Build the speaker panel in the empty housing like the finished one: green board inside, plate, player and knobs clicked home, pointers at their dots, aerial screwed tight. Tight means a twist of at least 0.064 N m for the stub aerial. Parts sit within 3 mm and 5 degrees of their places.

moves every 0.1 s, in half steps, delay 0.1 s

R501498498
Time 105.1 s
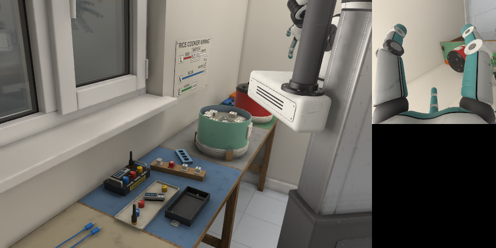C521 R630521560550550571414533539158t500410647i585472647m553573647r447573647l415472647e606421441

R496504502499500502500t500504500i496501500m498497500r502497500l504501500
R488514509498502503500t500507500i493502500m496494500r504494500l507502500
R476524517499510512500t500510500i491503500m494492500r506492500l509503500
R467534522497522523500t500510500i491503500m494492500r506492500l509503500
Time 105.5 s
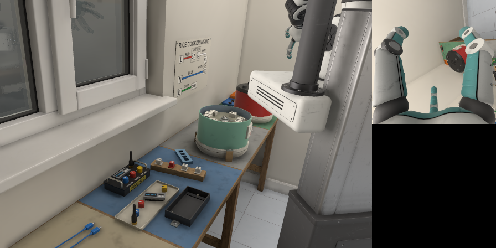C521 R627524562551552569414530541148t500418647i578474647m548566647r452566647l422474647e605421446

R466536524498532532500t500508500i490503500m494492500r506492500l510503500
R470530522500536533500t500506500i490503500m494492500r506492500l510503500
R475524516500538533500t500505500i490504500m494491500r506491500l510504500
R480520512501540534500t500506500i490504500m494491500r506491500l510504500
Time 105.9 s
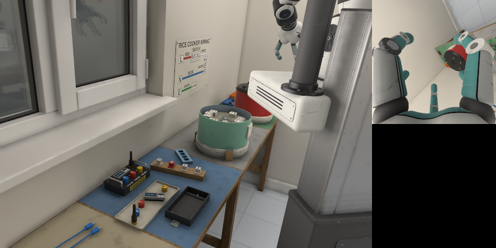C521 R620531567553565554423510563125t500427647i566478647m541556647r459556647l434478647e602423458

R483518512502540532500t500507500i490504500m494491500r506491500l510504500
R486516512501540531500t500508500i490503500m493491500r507491500l510503500
R487514510500542533500t500508500i489503500m493491500r507491500l511503500
R487512510501542534500t500508500i489503500m493491500r507491500l511503500
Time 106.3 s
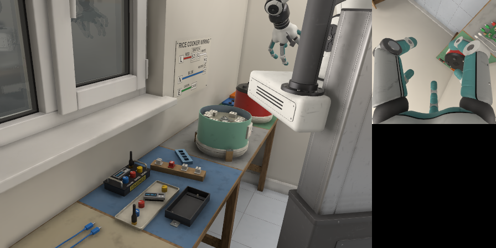C521 R615536569549579536449492586098t500438647i552483647m532544647r468544647l448483647e601425466

R488512509500540533500t500508500i489504500m493491500r507491500l511504500
R490514510500538533500t500508500i489504500m493491500r507491500l511504500
R490512510500540533500t500509500i489504500m493491500r507491500l511504500
R491512508498540534500t500510500i489503500m493490500r507490500l511503500
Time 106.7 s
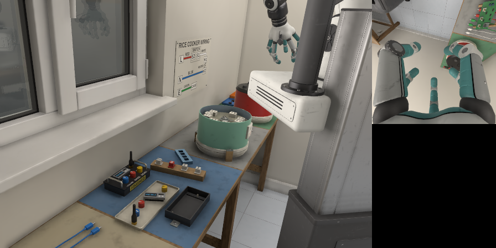C521 R612539571539589524477484596076t500447647i540487647m525535647r475535647l460487647e601427472

R491512508498540534500t500511500i489503500m493490500r507490500l511503500
R491512508498540534500t500511499i489504499m493490499r507490499l511504499
R491512508497538533500t500511499i489504499m493491499r507491499l511504499
R489512507496538535500t500511500i489504500m497495500r503495500l511504500
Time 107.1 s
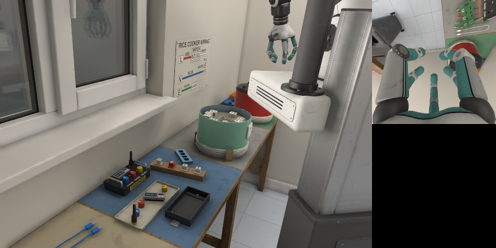C521 R609542573521597513510484598047t500461646i527491647m516523647r484523647l473491647e603429477

R489512507496538535500t500511500i495501500m497496500r503496500l505501500
R492514507496538535500t500511500i496501500m497496500r503496500l504501500
R491514508494538536500t500511500
R491514508494538536500t500506497i489504495m494491495r506491495l511504495
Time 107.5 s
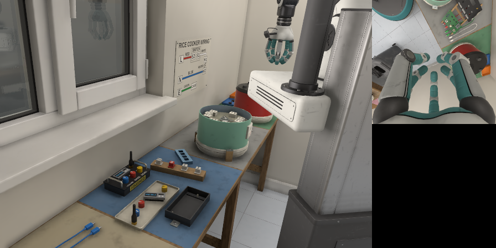C521 R606545575497600506541495591030t500475647i521493647m513518647r487518647l479493647e607432483

R491514508494538536500t500517490i473509483m483477483r517477483l527509483
R489516507494538536500t500501501i501500501m501501501r499501501l499500501
R487516507491536537500t500505499i495502498m497496498r503496498l505502498
R487518507491536537500t500506498i495503497m495494496r505494496l505503497
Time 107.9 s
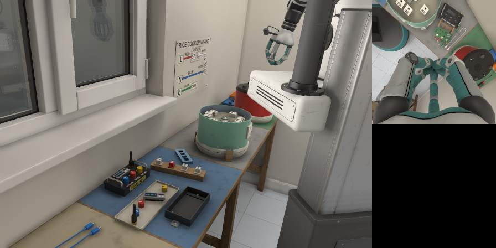C521 R602549577472596505564515575013t500483644i511496643m508511643r492511643l489496643e611435488

R485520509491536537500t500496503i509498504m504506504r496506504l491498504
R484522510490534538500t500493504m506508505r494508505
R479526514489532537500
R475530516488530534500
